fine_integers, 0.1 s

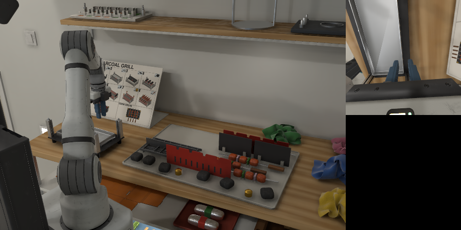R 476 387 985, -1 0 -100, 99 11 -1, 22. Base. Camera -457 -775 1638, 71 57 -42, 62 -79 -3
47622,38667,98481,-20914,-23325,144,2163,0,0,0

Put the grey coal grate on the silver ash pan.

48748,33250,100622,-20848,-23445,180,2163,-7,0,2
